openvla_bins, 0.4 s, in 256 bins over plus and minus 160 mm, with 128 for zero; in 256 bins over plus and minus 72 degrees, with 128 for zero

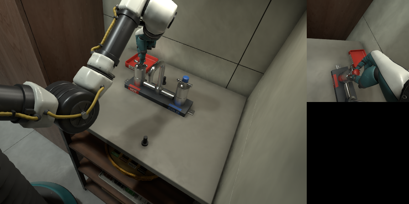R -45 -159 671, -12 71 70, -24 -70 67, 5, tips 16 33 124, 15 61 125, 7 45 63, -10 41 56, -22 42 51. Base. Camera 500, 11 -71 -70

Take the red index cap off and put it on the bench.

129 119 119 128 128 128 0 128 128 128 128 128 128 128 128 128 128 129 128 128 128 128 128 128 128
